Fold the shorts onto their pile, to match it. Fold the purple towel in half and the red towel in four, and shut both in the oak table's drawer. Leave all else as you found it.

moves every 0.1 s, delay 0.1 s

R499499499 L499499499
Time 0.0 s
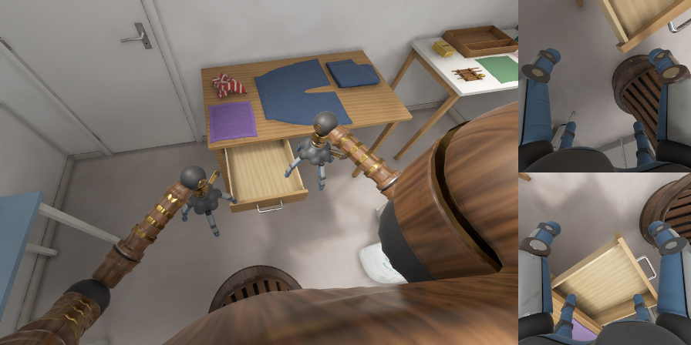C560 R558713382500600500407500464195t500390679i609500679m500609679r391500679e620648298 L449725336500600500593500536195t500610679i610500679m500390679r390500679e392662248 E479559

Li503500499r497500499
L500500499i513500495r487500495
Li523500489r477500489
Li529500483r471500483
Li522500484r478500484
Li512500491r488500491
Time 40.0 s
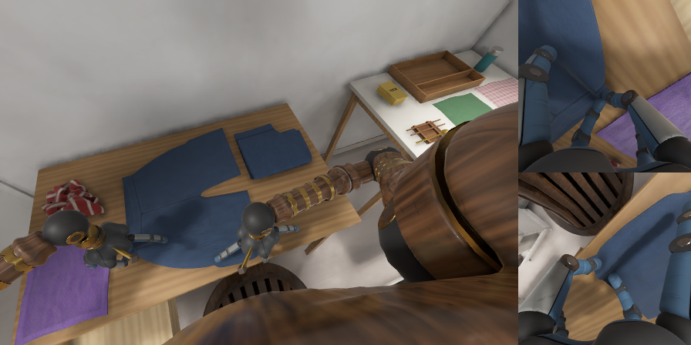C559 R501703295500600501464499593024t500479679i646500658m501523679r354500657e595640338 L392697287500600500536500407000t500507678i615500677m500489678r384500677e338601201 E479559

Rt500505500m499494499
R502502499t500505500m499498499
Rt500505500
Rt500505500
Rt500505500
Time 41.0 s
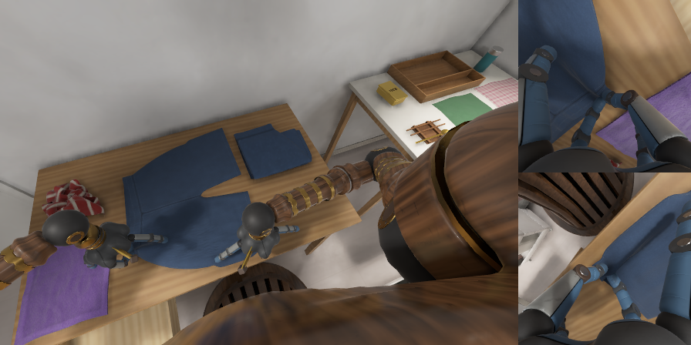C559 R501703295500600500464500593005t500495679i646500658m500520679r354500657e595640338 L392697287500600500536500407000t500507678i615500677m500489678r384500677e338601202 E479559

Rt500526480i494500505m500460472r507500506
Rt500532472i492500506m500453460r507500506
Rt500531473i492500506m500454461r508500506
R502502499i492500506r508500506
Rt500531474i492500505r508500506
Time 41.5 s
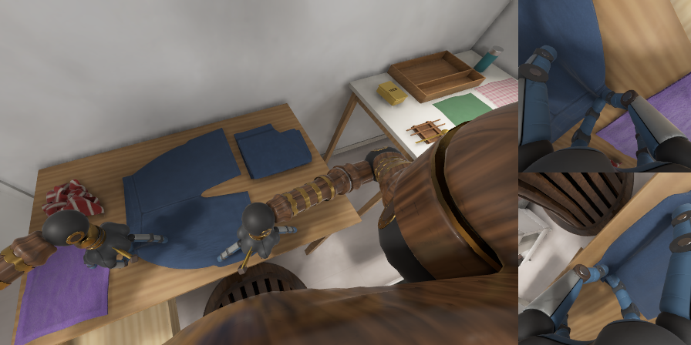C559 R501703295500600501464499593000t500497677i637500665m500517677r363500665e595640338 L392697287500600500536500407000t500507678i615500677m500489678r384500677e338601201 E479559

Ri492500505r508500505
Ri492500505r508500505
Ri492500505r508500505
Ri491500505r508500504
Ri491500504
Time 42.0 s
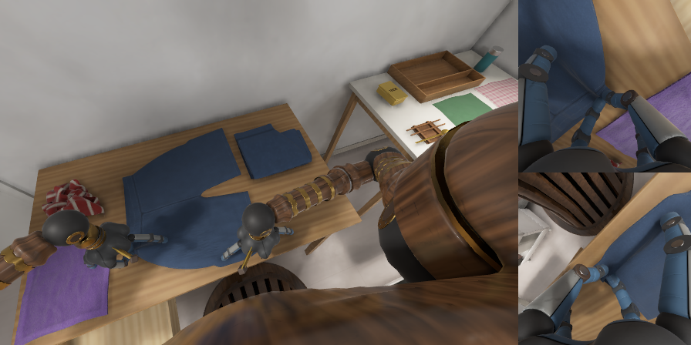C559 R501703295500600501464499593000t500497677i624500673m500517677r375500673e595640338 L392697287500600500536500407000t500507678i615500677m500489678r384500677e338601201 E479559

Ri493500503r504500502
Rr505500502
hold
hold
R501498502499500500500i499500501
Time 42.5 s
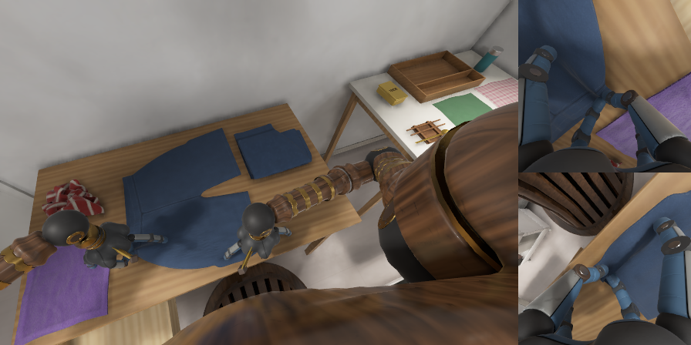C559 R501703295500600501464499593000t500497677i617500676m500517677r384500677e595640338 L392697287500600500536500407000t500507678i615500677m500489678r384500677e338601201 E479559

R500494505 L501498500
R498489508499500500500 L501496501
R497484511498500500500 L501495502
R495481514497500499500 L500492503
R494481517496500498500e493488515 L499489505
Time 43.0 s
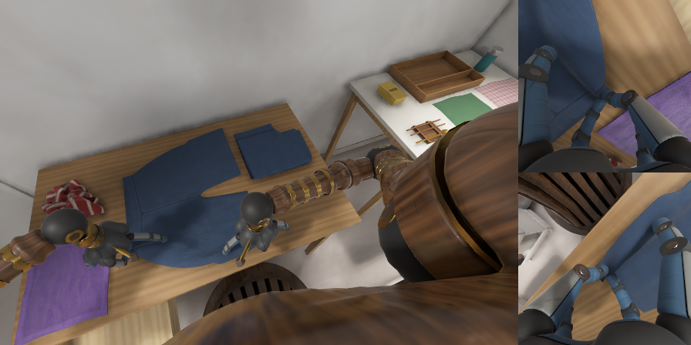C559 R500698299500600498464502593000t500497677i616500677m500516677r384500677e596638339 L392695287500600500536500407000t500507678i615500677m500489678r384500677e337601202 E479559

R494481519495500498500e491479524 L498488506
R494481520495500498500e493480521 L498488506
R494481519496500499500e493479520 L498487507
R494481518497500499500e493474523 L498486507
R494480517497500499500e493476520 L498486508
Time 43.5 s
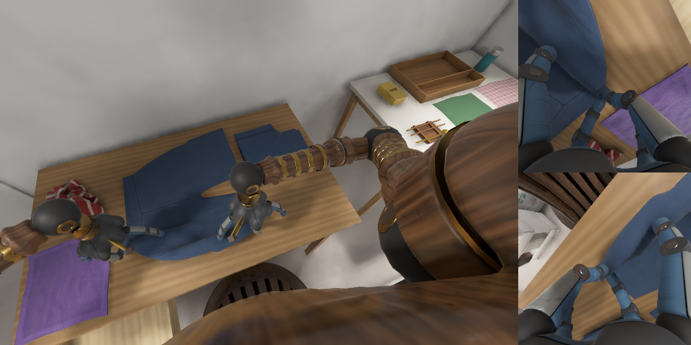C560 R496687309504599490464511593000t500497677i616500677m500516677r384500677e592629349 L390689291500600500536500407000t500507678i615500677m500489678r384500677e336598204 E479559

R495479517e494475519 L497486508
R495480517498500499500e495470522 L497486509
R495480517498500499500e494475517 L497486509
R494479517498500500500e496484510 L497487509
R495480517498500500500e497488507 L497488510
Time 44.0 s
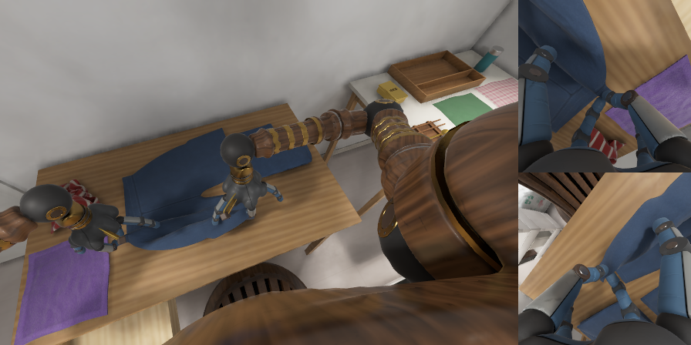C560 R493676318506599485464516592000t500497677i616500677m500516677r384500677e588615360 L388682296500600500536500407000t500507678i615500677m500489678r384500677e334594208 E479559

R495481518 L497489510
R494481518 L497489510
R494481519 L497490510
R495481519e496474512 L497490511
R495481519501500500500e496463516 L497491511
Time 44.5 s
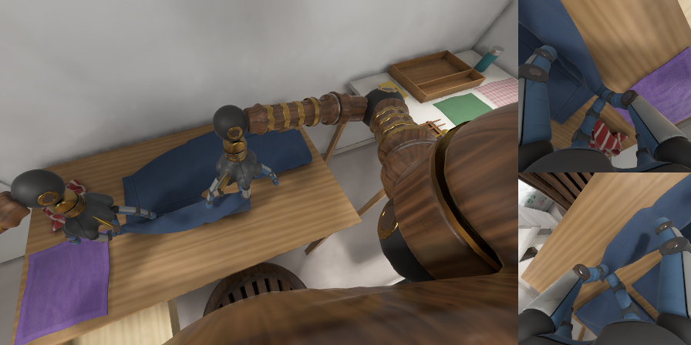C560 R489665329506599484464517592000t500497677i616500677m500516677r384500677e586608363 L386676302500600500536500407000t500507678i615500677m500489678r384500677e333592213 E479559

R494480519e495470512 L496491512
R494482519501500501500e496484506 L496492512
R494484520e497489504 L496493512
R494487521501501501500e496490504 L496494512
R494488522502501501500 L496494513
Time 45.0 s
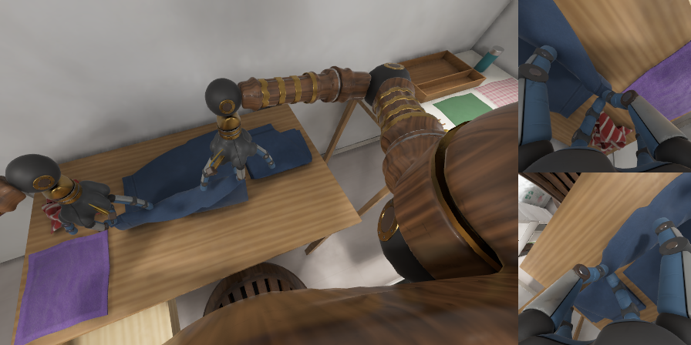C560 R485656340505599485464515592000t500497677i616500677m500516677r384500677e584595369 L383672309500600500536500407000t500507678i615500677m500489678r384500677e332589218 E479559

R493490522502500500500 L496495514
R493490523502500500500 L495496515
R493492524502500501500 L495497515
R493493524503500501500 L495496515
R493494522503500501500 L495496515
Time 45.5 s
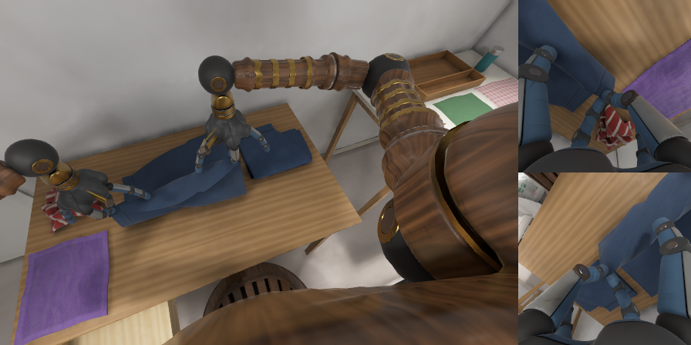C560 R480651353504599488465512593000t500497677i616500677m500516677r384500677e581590371 L380670317500600500536500407000t500507678i615500677m500489678r384500677e332589224 E479559

R494495520e495493503 L496498513e501496515
R495497516501500501500e496494502 L497499510
R497498511 L498499507
R500499505 L500499503
hold
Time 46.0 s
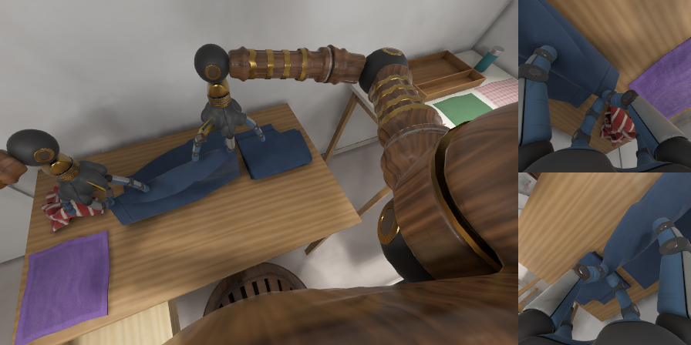C560 R477649362503599490464510593000t500497677i616500677m500516677r384500677e579587372 L378670323500600500536500407000t500507678i615500677m500489678r384500677e332588230 E479559

R502499500501500501500
hold
R501499499 L501499500
hold
hold
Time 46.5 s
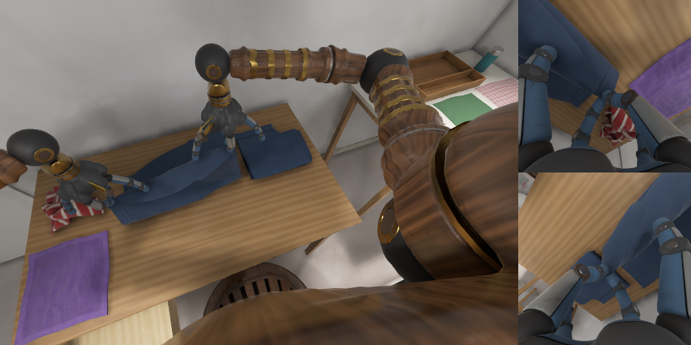C560 R477649362503600491464509593000t500497677i616500677m500516677r384500677e579587372 L378670323500600500536500407000t500507678i615500677m500489678r384500677e332588230 E479559

hold
hold
hold
hold
hold
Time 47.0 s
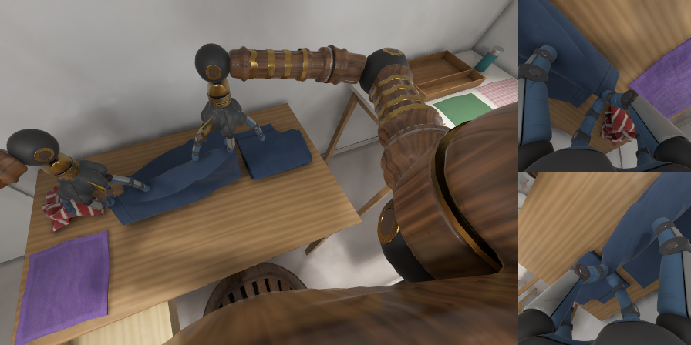C560 R477649362503600491464509593000t500497677i616500677m500516677r384500677e579587372 L378670323500600500536500407000t500507678i615500677m500489678r384500677e332588230 E479559

hold
hold
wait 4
R500499504 L500499502499500500500
R498500509500500499500 L499500506498500500500
R496501515499500499500 L497501510497500499500
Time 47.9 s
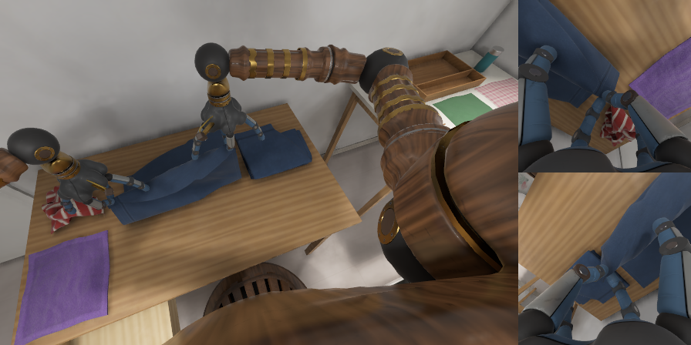C560 R476649364503600491464509593000t500497677i616500677m500516677r384500677e579587372 L378670324500600499536499407000t500507678i615500677m500489678r384500677e332588231 E479559

R494502519 L496502512496500499500
R493503522499500500500 L496503514496500499500
R493504523499500499500e487498503 L496504515496500499500
R493506523499500499500e486497503 L495504515495500498500
R492506523499500500500e487500502 L495504515495500499500
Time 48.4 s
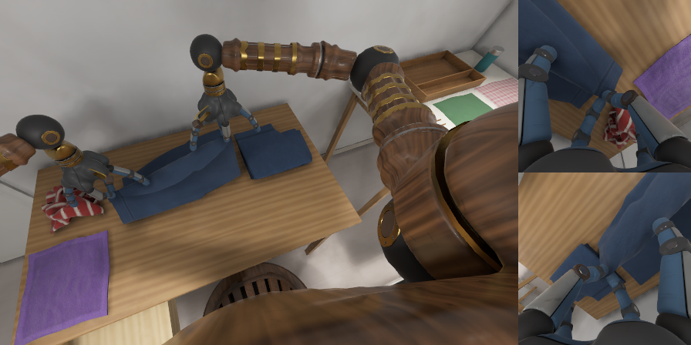C560 R472651375505599488465513593000t500497677i616500677m500516677r384500677e574587373 L375672331503600491535490407000t500507678i615500677m500489678r384500677e334588240 E479559

R493507522499500500500e486501502 L495505514496500499500
R494507521499500499500 L496506513496500499500
R494508521 L496506513495500499500
R494510521500500500500 L496506513495500498500
R494513520499500500500 L496507513495500498500
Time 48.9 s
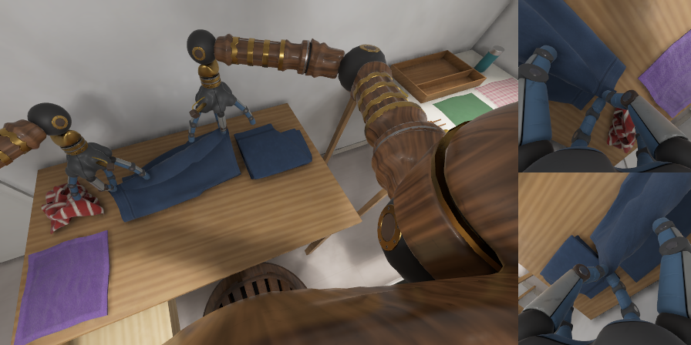C560 R468656387506599485464516592000t500497677i616500677m500516677r384500677e566587374 L372676339507598481535480408000t500507678i615500677m500489678r384500677e337589252 E479559

R494514520 L496508512495500499500
R494516519500500500500 L497509512495500499500e511503527
R495517518499500500500 L497509511495500499500e511502526
R495518518 L496509511495500499500
R495518518500501500500e481505499 L496509510495500498500
